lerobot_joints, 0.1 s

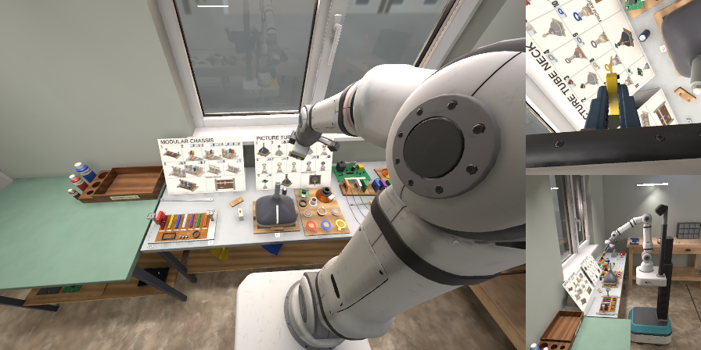R joints 2 -3 125 -1 28 114, 520 -14 352, 49 -2 -87, -79 41 -46, 11. Torso joints 479. Base. Camera 4 146 771, 69 -4 -72, -5 -100 0
{"j1.pos": 1.5, "j2.pos": -3.1, "j3.pos": 125.2, "j4.pos": -1.0, "j5.pos": 28.3, "j6.pos": 113.8, "grip.pos": 10, "t1.pos": 479.1, "forward.pos": 0.0, "left.pos": 0.0, "turn_left.pos": 0.0}

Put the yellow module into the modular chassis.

{"j1.pos": -6.5, "j2.pos": -4.5, "j3.pos": 125.0, "j4.pos": -0.3, "j5.pos": 30.8, "j6.pos": 107.6, "grip.pos": 0, "t1.pos": 479.2, "forward.pos": 0.0, "left.pos": 0.0, "turn_left.pos": 0.0}
